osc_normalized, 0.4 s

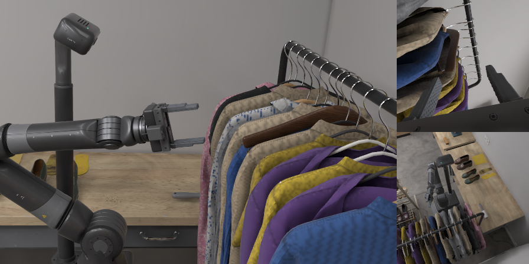R 272 -149 1395, 91 -33 24, -25 2 97, 77. Camera 104 -1316 1782, 14 93 -33, 99 -12 7

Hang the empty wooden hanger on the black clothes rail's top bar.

done
